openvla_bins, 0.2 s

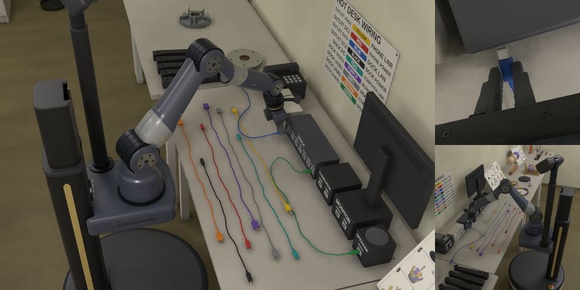R 241 -59 1986, 23 69 68, 26 63 -73, 15. Base. Camera 1280, 2 -76 -65

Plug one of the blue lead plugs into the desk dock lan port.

131 127 128 128 128 128 1 128 128 128
